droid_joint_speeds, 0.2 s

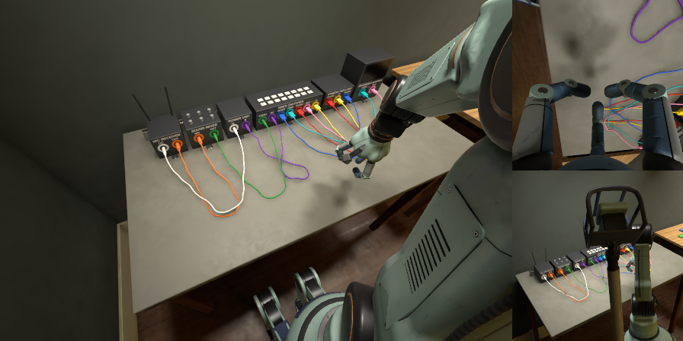R joints 43 -1 124 16 42 -32, 287 -243 110, 15 -5 -99, 92 -35 15, 23, tips 0 -20 133, 17 10 132, -17 10 133. Torso joints 166. Base. Camera 48 179 589, 56 -25 -79, -41 -91 0

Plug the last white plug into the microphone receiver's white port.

[0.12, 0.06, -0.07, 0.00, 0.08, -0.08, 0.84, 0.000, 0.000, 0.000, 0.000, 0.000, 0.000, 0.000, 0.000, 0.000, 0.000, 0.000, 0.000, 0.00]
